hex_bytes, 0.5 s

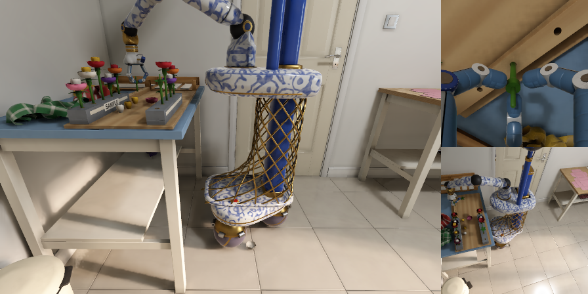R -443 136 1179, -1 100 -1, -94 -1 -35, 21, tips 0 -18 133, 16 9 133, -17 9 133. Base. Camera 1015, 0 39 92, 100 -1 0

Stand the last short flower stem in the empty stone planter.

800800800800800800FFF8008267F77C97E27F083E7E87F8800800800
